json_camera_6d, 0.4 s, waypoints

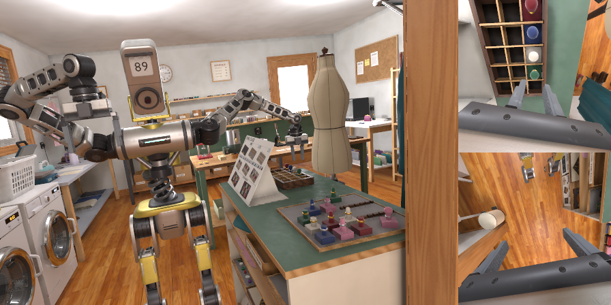R -365 -20 733, 12 98 17, 97 -16 21, 110. L 365 28 1413, 13 98 17, 99 -12 -6, 34. Base. Camera 447, -12 -98 -17
{"right": {"position": [-0.365, -0.020, 0.733], "rotation": [-0.229, -0.140, 0.963, 0.966, -0.159, 0.206], "gripper": 0.110}, "left": {"position": [0.365, 0.028, 1.413], "rotation": [0.036, -0.172, 0.984, 0.991, -0.121, -0.057], "gripper": 0.034}, "base": [0.000, 0.000, 0.000]}

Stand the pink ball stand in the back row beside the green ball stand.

{"right": {"position": [-0.365, -0.020, 0.733], "rotation": [-0.229, -0.141, 0.963, 0.966, -0.159, 0.206], "gripper": 0.110}, "left": {"position": [0.364, 0.028, 1.413], "rotation": [0.036, -0.172, 0.985, 0.991, -0.120, -0.057], "gripper": 0.034}, "base": [0.005, 0.000, 0.000]}
